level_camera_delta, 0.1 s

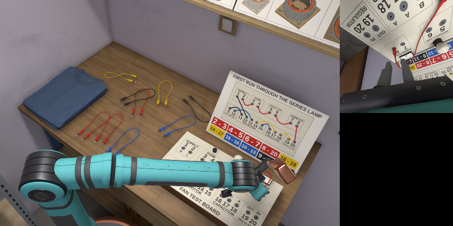R 303 1011 540, 45 85 29, -53 -1 85, 24. Camera 1153, 0 75 66, 100 1 0

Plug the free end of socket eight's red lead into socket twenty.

R487475503488509519501
